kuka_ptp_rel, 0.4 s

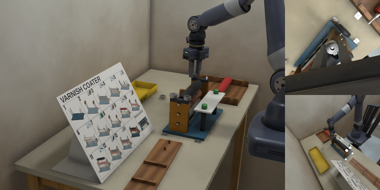R joints 17 26 92 0 62 -165, 459 -122 161, 0 0 -100, -53 -85 0, 27. Torso joints 475. Base. Camera 14 1480 705, 37 -85 -37, -92 -40 2

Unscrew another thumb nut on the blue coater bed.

GRIP(39.9)
